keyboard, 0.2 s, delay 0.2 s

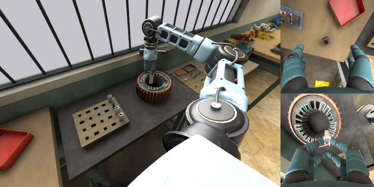R 49 379 531, -1 100 -2, -1 -2 -100, 10, tips 18 -13 130, 19 13 130, -19 5 131, -19 -6 131. L -539 305 -2, 0 100 0, 66 0 75, 112, tips 19 66 131, 19 -66 131, -19 -66 131, -19 66 131. Base. Head -49 46. Camera 593, 0 72 69, 100 0 0

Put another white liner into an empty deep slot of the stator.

R> d23 f4 w10 e3 x10
